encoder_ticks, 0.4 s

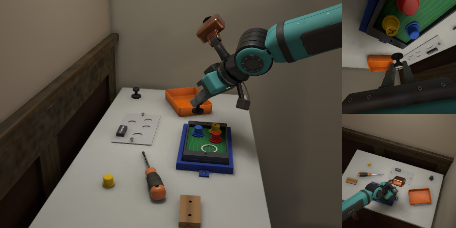R joints 7 1 114 -24 24 34, 772 -124 94, 64 -25 -73, 37 93 0, 21. Camera 498 747 470, 34 -84 -42, -92 -39 3
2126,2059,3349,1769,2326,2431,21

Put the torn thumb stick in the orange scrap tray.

2218,2135,3264,1935,2301,2201,0
